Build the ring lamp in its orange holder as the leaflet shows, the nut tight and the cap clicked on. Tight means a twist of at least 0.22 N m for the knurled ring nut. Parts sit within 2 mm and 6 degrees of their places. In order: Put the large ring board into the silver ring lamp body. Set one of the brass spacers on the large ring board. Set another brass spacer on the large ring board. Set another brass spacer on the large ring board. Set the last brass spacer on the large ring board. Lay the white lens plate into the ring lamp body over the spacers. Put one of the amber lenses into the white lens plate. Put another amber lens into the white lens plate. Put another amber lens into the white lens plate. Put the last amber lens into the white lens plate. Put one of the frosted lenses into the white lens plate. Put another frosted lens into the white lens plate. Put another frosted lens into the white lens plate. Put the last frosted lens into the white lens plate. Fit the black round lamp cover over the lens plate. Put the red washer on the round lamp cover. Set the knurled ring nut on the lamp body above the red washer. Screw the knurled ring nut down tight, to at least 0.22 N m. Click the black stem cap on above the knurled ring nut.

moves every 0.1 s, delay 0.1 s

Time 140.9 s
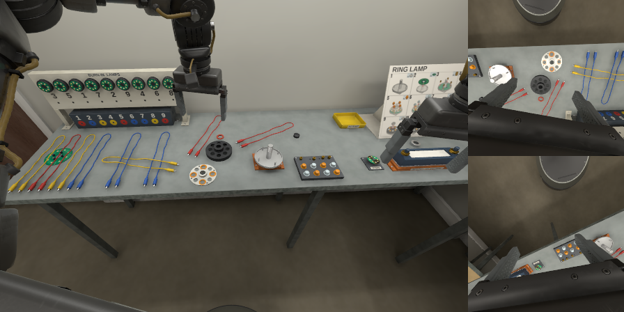C545 R591575317500600500402500520110e626498267 L477582370500600500402500520110e431503328 E512546

hold
L498500500
L496501500500500500460
L489502500500500500460
L481504500500500500460
L470507501500500500460
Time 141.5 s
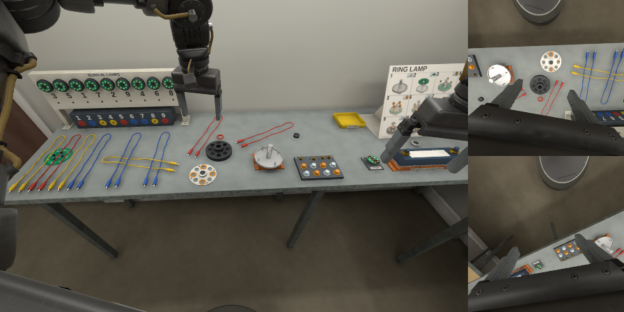C545 R591575317500600500402500520110e626498267 L474582370500600500402500520075e427504328 E512546

L461510502500500500460
L453514502500500500467
L446517502e457508494
L442519502e456510492
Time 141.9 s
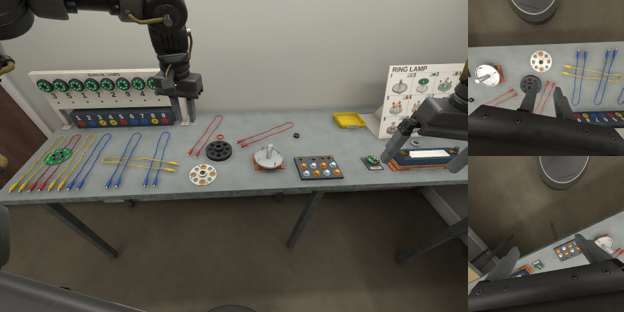C545 R591575317500600500402500520110e626498267 L459587371500600500402500520020e413507327 E512546

L440519502e457511490
L440521502e458514490
L441522502e461514489
L441522502
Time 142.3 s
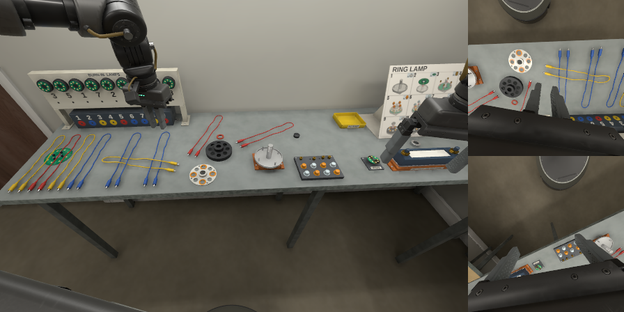C545 R591575317500600500402500520110e626498267 L436595371500600500402500521020e397511323 E512546

L440522502
L440522503
L441523502
L441522502
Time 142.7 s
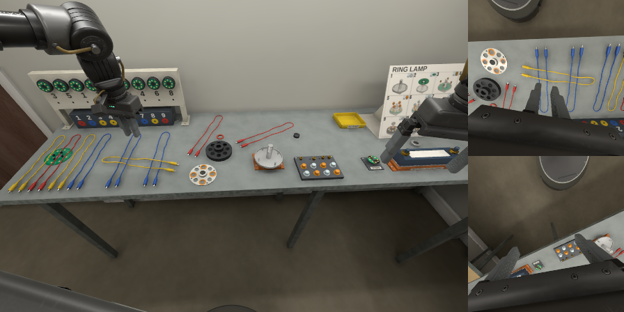C545 R591575317500600500402500520110e626498267 L413603372500600500402500521020e384519319 E512546

L441522502
L441522503
L440522503e479526492
L442522502
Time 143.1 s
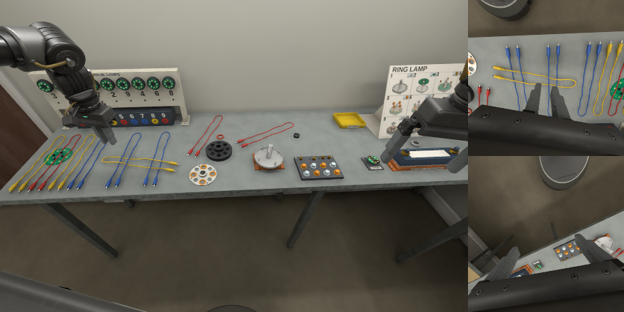C545 R591575317500600500402500520110e626498267 L390612373500600500402500521020e375527315 E512546

L444522502
L450523502e492522499
L458522502e495523502
L468522501e497522503
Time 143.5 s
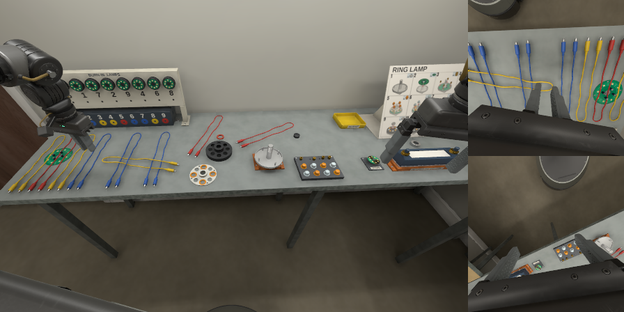C545 R591575317500600500402500520110e627498267 L369621374500600500402500521020e371536315 E512546

L476522501e499520504
L485520500e500514503
L493515501e500510502
L498508501e500506501
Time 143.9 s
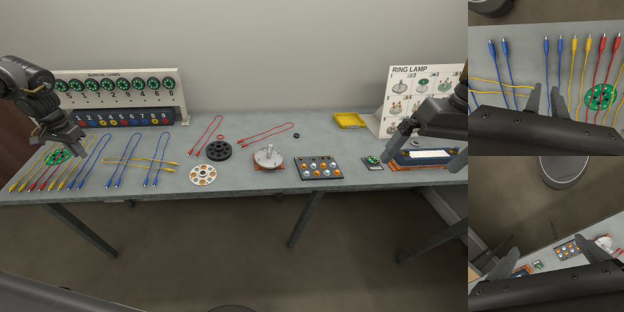C546 R591575317500600500402500520110e627498267 L361629374500600500402500521020e371542316 E512546

L500503500e500501500
Le500500500
hold
hold
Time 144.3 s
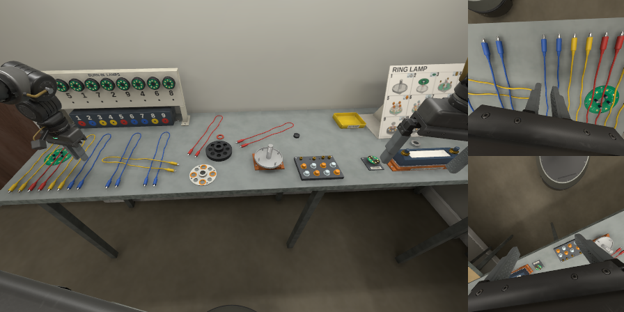C545 R591575317500600500402500520110e626498267 L360631374500600500402500521020e371543316 E512546

hold
B501500501
B506500509
B514500522
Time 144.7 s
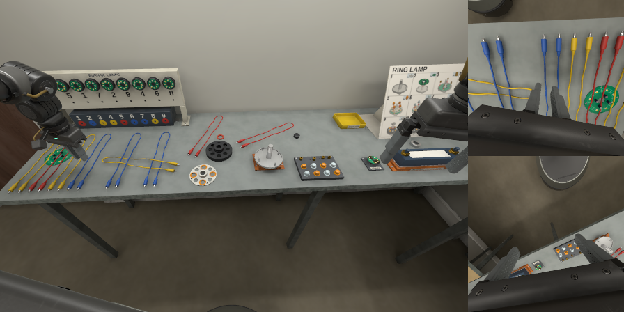C545 R591575317500600500402500520110e626498267 L360630374500600500402500521020e371543317 E512546

R499500502 L499501500 B525501538
B534502551
B541502562
R498501503 L498502501500499499500 B546503569
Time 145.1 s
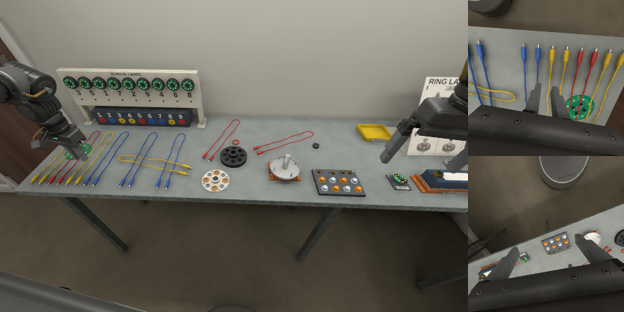C545 R591575317500600500402500520110e626498267 L360631374500600500402500520020e371543316 E512546

B550503574
B551504577
B549503574
B546503570
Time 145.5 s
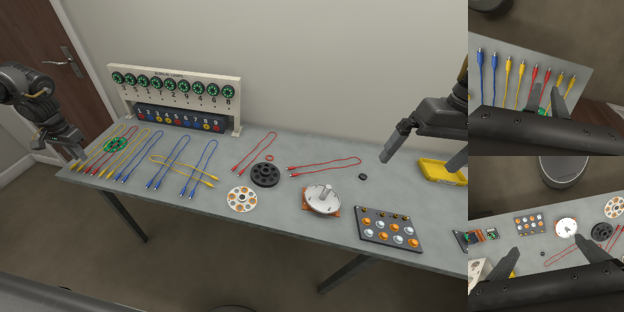C546 R590575317500600500402500520110e626498267 L360631373500600500402500519020e370543315 E512546

B541503561
B534502552
B526501537
R501499497 L502498499 B516501522
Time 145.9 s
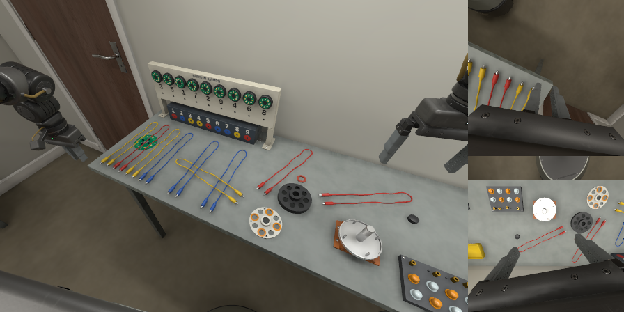C546 R591575317500600499402500520110e626498267 L360631373501600500402501520020e371543315 E512546

B508501507
R502499496 L503498500 B509500489
B519500469
R503501500 L503500503500501501500 B530499451
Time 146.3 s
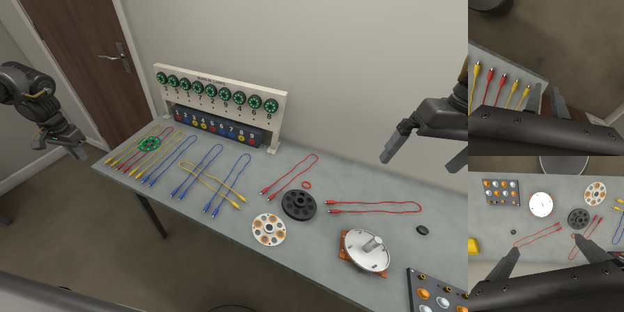C545 R591574318500600500402500520110e627498269 L361630375501600501402501520020e372543318 E512546

L504502506499501501500 B538498439
R504503504 B541498434
B538498440
B529499453
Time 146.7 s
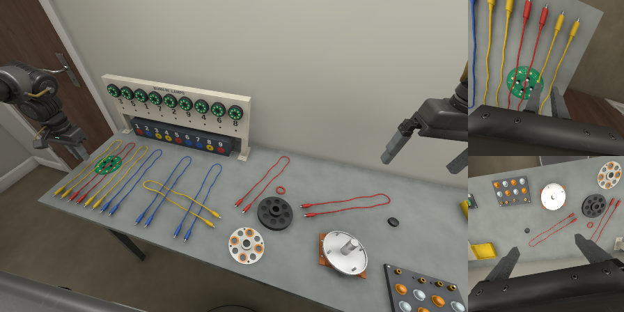C546 R591575317500600499402500520110e626498265 L361631374500600500402500521020e371543315 E512546

B518500469
L496499496
R496498498 L496500496
hold
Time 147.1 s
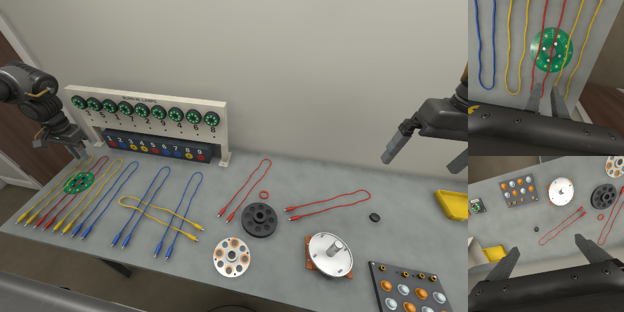C546 R591575317500600500402500520110e627498266 L360631374500600500402500520020e371543316 E512546

hold
hold
hold
hold
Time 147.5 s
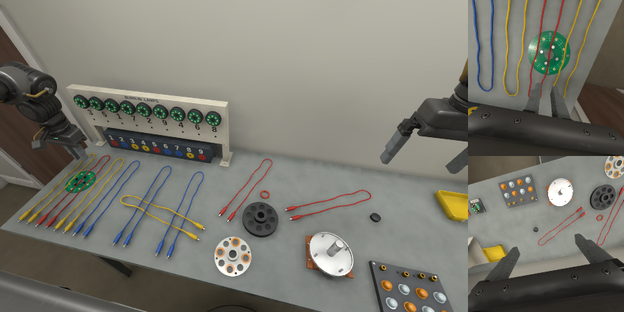C546 R591575317500600500402500520110e626498266 L360631374500600500402500520020e371543316 E512546

hold
hold
E487504
E461511
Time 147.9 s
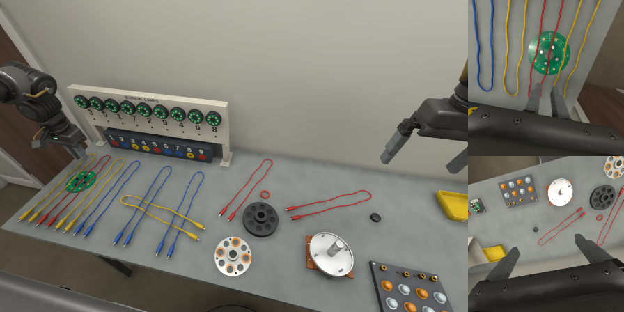C546 R589575319500600500402500518110e626498270 L357631371500600500402500518020e369543313 E511546

E427520
E394529
E372535
E364538
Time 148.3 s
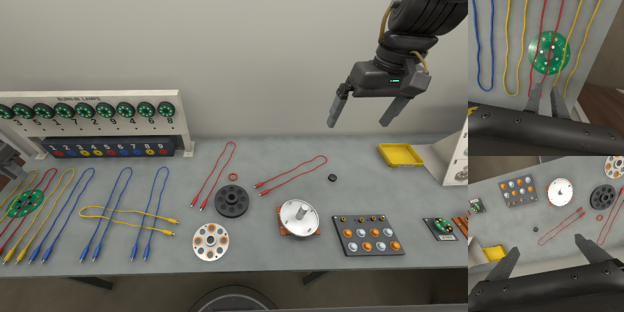C551 R553573346500600500401500483110e605496312 L318629314500600500401500483020e349541264 E491552

E371536
E395529
E429519
hold
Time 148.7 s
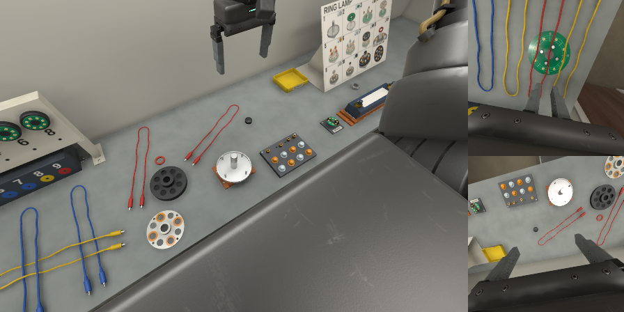C559 R494571359500600500420500440110e556494353 L300626223500600500420500440020e351539193 E463559

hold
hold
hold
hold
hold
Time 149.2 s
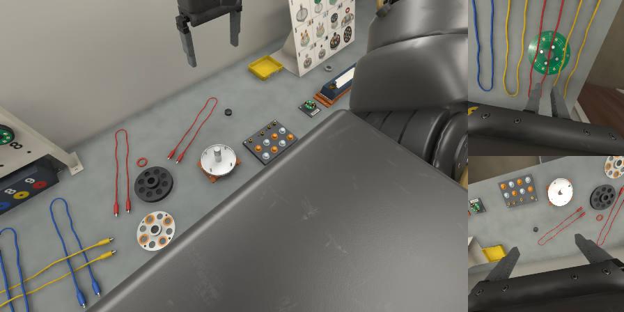C560 R487570359500600500424500435110e549493356 L301626212500600500424500435020e353538185 E460560

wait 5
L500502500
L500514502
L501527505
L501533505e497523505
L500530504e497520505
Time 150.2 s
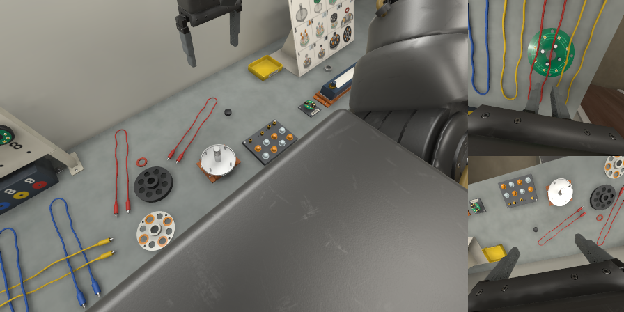C560 R487570359500600500424500435110e549493356 L301634214500600500424500435020e352543187 E460560

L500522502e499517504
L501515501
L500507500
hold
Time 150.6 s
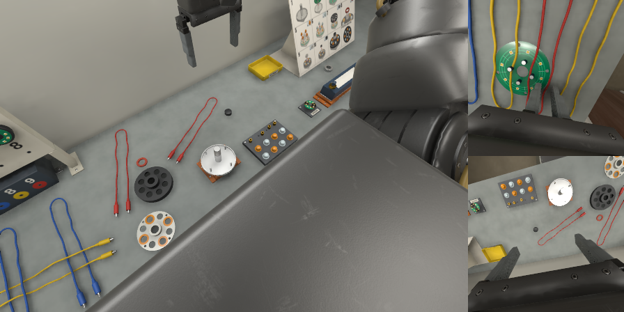C560 R487570359500600500424500435110e549493356 L301641214500600500424500435020e352548188 E460560

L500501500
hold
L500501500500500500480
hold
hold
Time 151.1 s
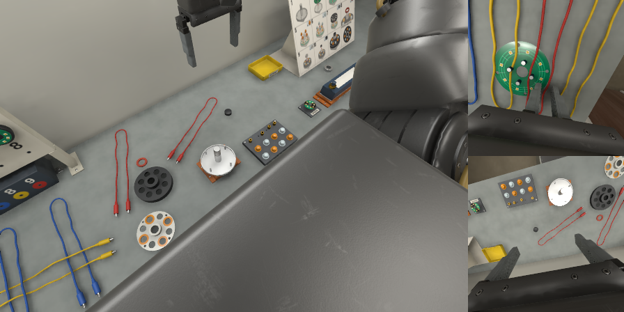C560 R487570359500600500424500435110e549493356 L301641214500600500424500435008e352548188 E460560

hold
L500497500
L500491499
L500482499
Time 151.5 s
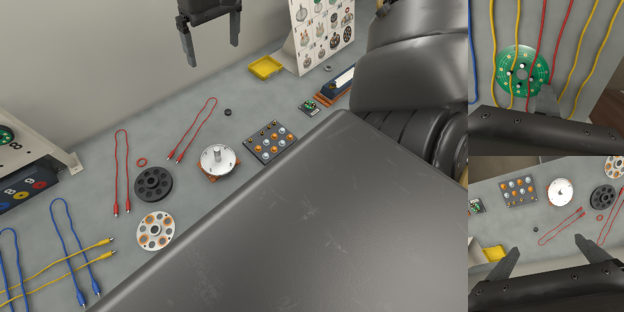C560 R487570359500600500424500435110e549493356 L301640214500600500424500435000e352548187 E460560

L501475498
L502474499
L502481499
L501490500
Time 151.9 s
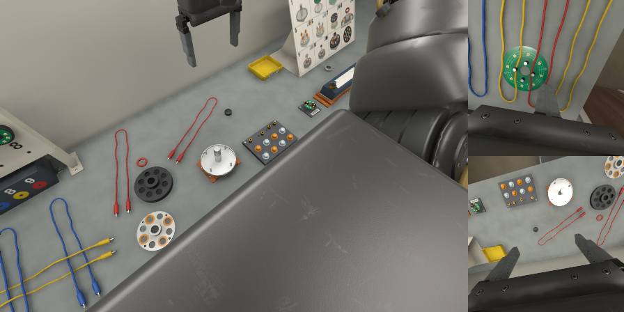C560 R487570359500600500424500435110e549493356 L301632214500600500424500435000e353543185 E460560

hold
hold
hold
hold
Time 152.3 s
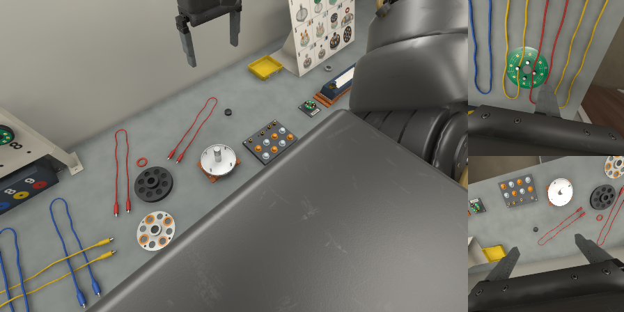C560 R487570359500600500424500435110e549493356 L302630214500600500424500435000e353543185 E460560

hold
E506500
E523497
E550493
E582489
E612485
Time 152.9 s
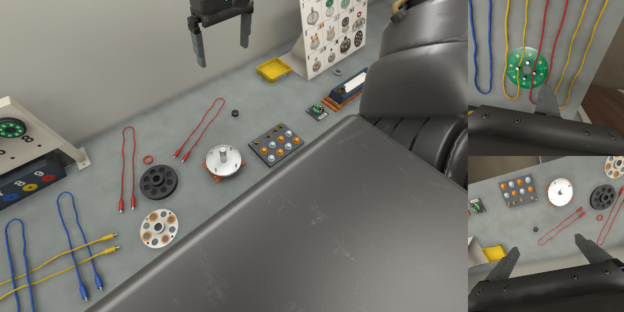C559 R502571359500600500417500444110e563494350 L301630236500600500417500444000e348543202 E466559

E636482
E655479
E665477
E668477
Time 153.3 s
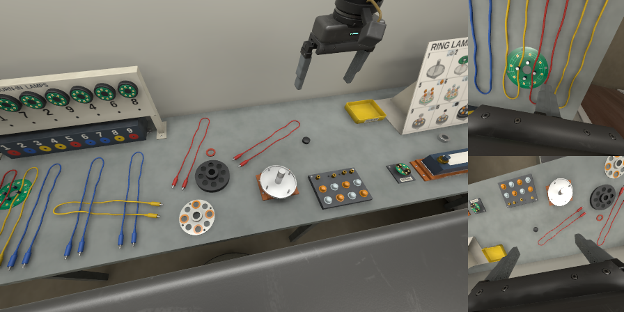C555 R569572338500600500400500497110e615495297 L333632341500600500400500497000e355544286 E499555

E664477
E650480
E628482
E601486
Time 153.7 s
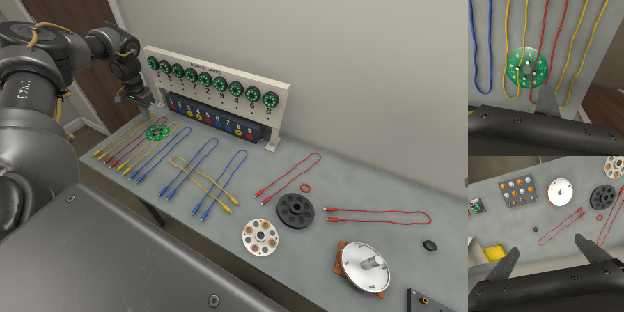C549 R619574270500600500421500561110e630497209 L438633420500600500421500561000e420546364 E538549

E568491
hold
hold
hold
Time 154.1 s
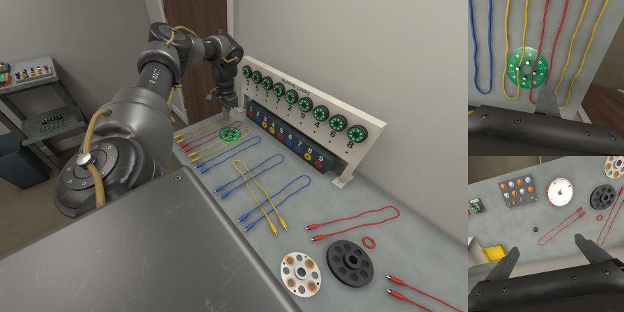C547 R625574233500600500442500581110e618497171 L496634430500600500442500581000e463547381 E555547

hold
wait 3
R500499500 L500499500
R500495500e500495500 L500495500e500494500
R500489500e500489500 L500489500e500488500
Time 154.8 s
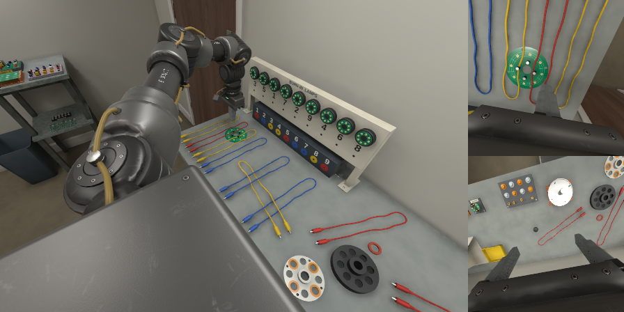C547 R625574232500600500442500582110e617497171 L497634430500600500442500582000e464546381 E555547

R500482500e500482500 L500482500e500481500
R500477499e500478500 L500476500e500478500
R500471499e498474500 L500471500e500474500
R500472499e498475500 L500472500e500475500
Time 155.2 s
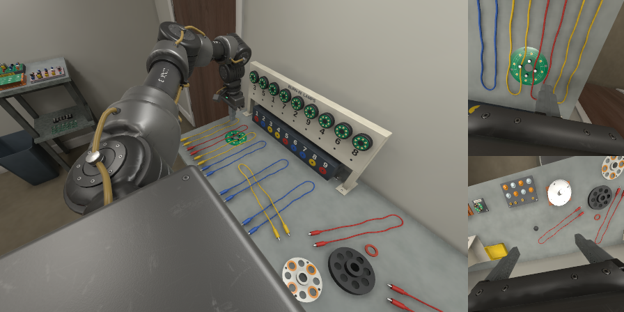C547 R625574232500600500442500582110e617496171 L497633430500600500442500582000e464545381 E555547

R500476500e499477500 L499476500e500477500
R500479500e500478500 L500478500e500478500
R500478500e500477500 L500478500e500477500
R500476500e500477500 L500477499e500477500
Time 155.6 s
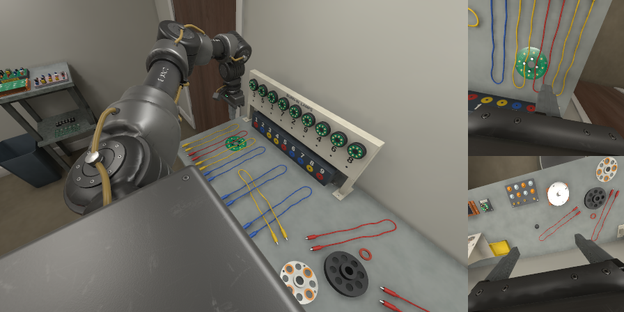C547 R625573232500600500442500582110e617495171 L497632430500600500442500582000e464544381 E555547

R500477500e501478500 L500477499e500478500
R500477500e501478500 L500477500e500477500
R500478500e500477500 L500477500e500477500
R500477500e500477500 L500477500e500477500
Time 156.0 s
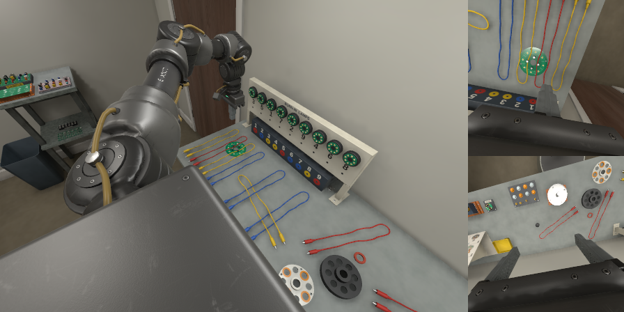C547 R625573232500600500442500582110e617496171 L497632430500600500442500582000e464544381 E555547

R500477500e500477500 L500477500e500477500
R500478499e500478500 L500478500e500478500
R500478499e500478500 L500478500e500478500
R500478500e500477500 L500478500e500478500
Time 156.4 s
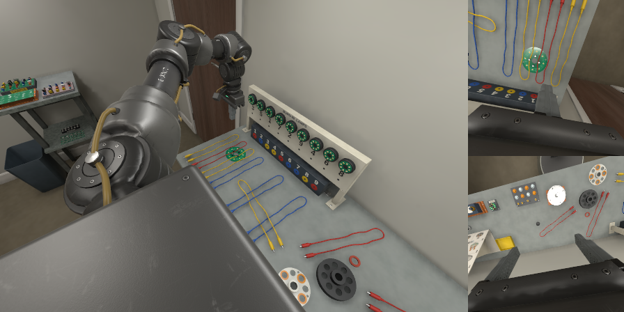C547 R625573232500600500442500582110e617495171 L497632430500600500442500582000e464544381 E555547

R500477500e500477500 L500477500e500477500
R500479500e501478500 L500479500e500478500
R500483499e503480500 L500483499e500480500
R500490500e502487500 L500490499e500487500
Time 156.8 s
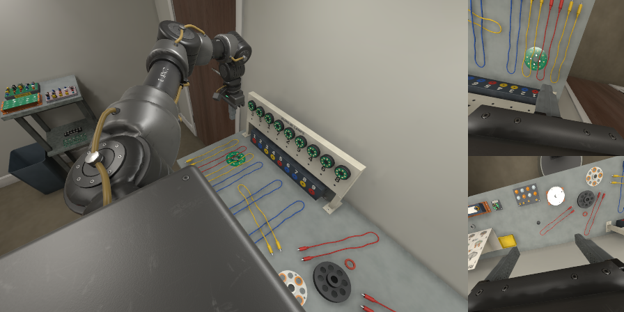C547 R625573232500600500442500582110e617496171 L497633430500600500442500582000e464545381 E555547

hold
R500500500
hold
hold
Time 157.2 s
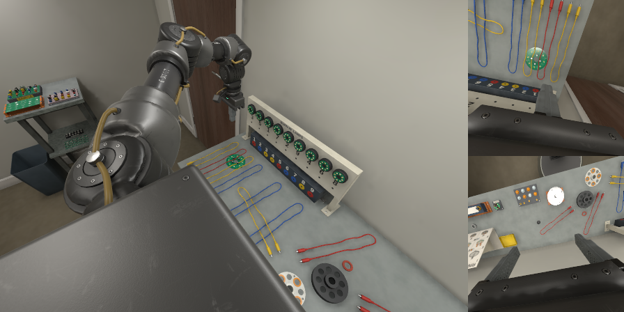C547 R625574232500600500442500582110e617497171 L497634430500600500442500582000e464546381 E555547

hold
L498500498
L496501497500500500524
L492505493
